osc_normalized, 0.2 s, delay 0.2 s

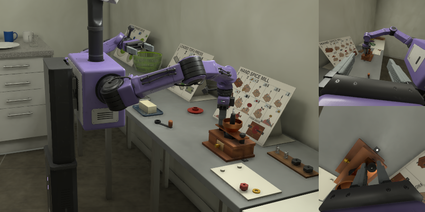R 584 -150 109, 0 0 -100, 55 83 0, 29. L 371 323 344, 31 -95 -7, -95 -30 -7, 94. Base. Camera -345 -1723 784, 35 88 -32, 93 -36 3

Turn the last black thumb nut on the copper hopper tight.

[0.001, -0.001, -0.003, 0.002, -0.002, -0.094, 0.56, 0.000, 0.000, 0.000, 0.000, 0.000, 0.000, -1.00, 0.000, 0.000, 0.000]
